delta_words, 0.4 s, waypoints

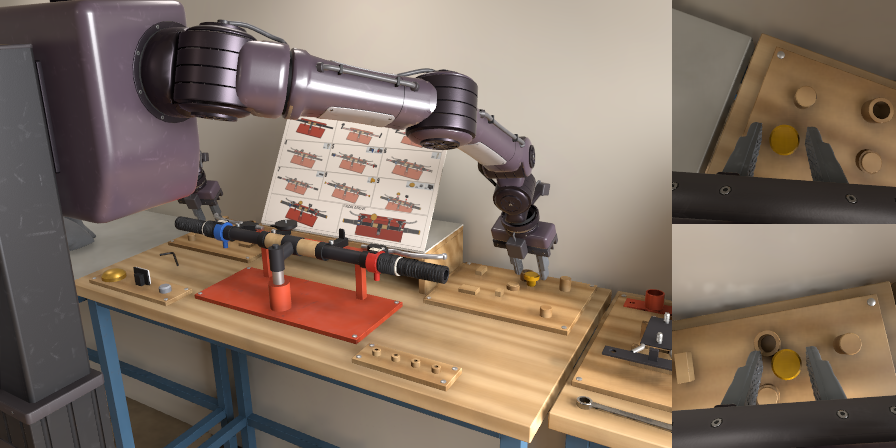R 363 513 1170, 28 90 33, 77 -1 -64, 42. L -365 512 1612, 14 90 41, 95 0 -32, 42. Base. Camera 545, -2 32 95, 100 5 0

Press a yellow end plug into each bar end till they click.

R right 1 near 2 tipaway 0 close 40 L right 0 tipaway 0 close 40 B500500500
